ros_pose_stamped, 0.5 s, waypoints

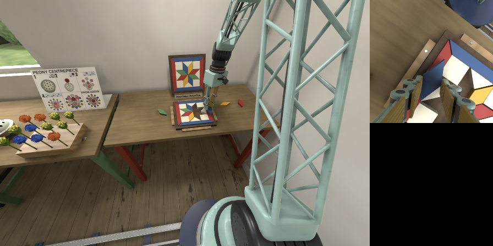R 707 -60 85, -9 8 -99, -44 89 11, 37. Base. Camera 58 200 652, 66 -9 -75, -13 -99 0
pose: {position: {x: 0.7067, y: -0.0599, z: 0.0853}, orientation: {x: 0.230, y: -0.971, z: -0.049, w: 0.037}}
gripper: {position: 0.0372}
base: {forward: 0.0000, left: 0.0000, turn_left: 0.000}

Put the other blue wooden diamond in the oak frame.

pose: {position: {x: 0.6823, y: 0.0282, z: 0.0733}, orientation: {x: 0.377, y: -0.922, z: -0.081, w: 0.034}}
gripper: {position: 0.0000}
base: {forward: 0.0000, left: 0.0006, turn_left: 0.000}
